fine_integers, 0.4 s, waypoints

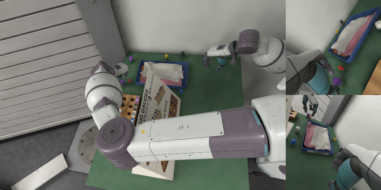R 442 -101 88, 0 -1 -100, 100 9 0, 36, tips 21 29 154, 30 86 154, 6 86 154. L 785 287 56, 23 5 -97, -23 97 0, 20, tips 21 -30 153, 22 -86 155, 8 -54 93. Base. Camera 122 564 945, 47 -27 -84, -68 -72 -14
44238,-10105,8780,21193,23110,-158,3644,2150,2940,15360,2967,8626,15449,562,8622,15450,78528,28653,5593,-3406,28884,397,1999,2125,-2972,15319,2238,-8613,15467,810,-5409,9258,0,0,0

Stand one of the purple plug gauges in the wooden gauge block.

44237,-10116,8757,21194,23110,-154,3640,2175,2930,15307,2957,8639,15452,593,8593,15452,78554,28655,4054,-3406,28870,398,1989,2137,-2945,15322,2286,-8620,15466,800,-5406,9266,-4,4,-2
